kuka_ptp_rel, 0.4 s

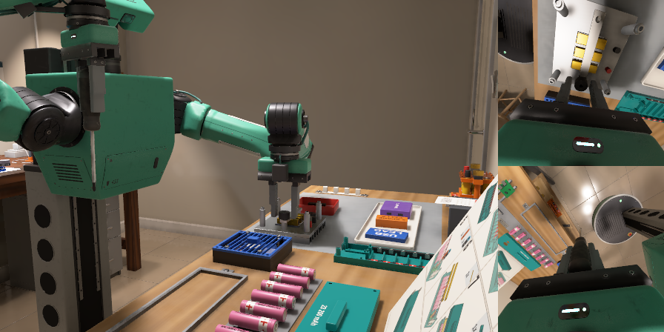R joints 156 71 -116 130 -51 106 -12, 333 -327 304, -1 0 -100, -95 32 1, 29. L joints 70 18 -67 101 74 -109 173, 539 18 61, 0 0 -100, 99 10 0, 35. Torso joints 556. Base. Camera 877 -852 309, -43 89 -15, 90 44 -1

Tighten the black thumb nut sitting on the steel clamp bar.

R: GRIP(0.0)
L: PTP_REL {A1 0.48, A2 0.10, A3 -0.52, A4 -0.08, A5 0.46, A6 0.38, A7 -0.80}
L: GRIP(0.0)
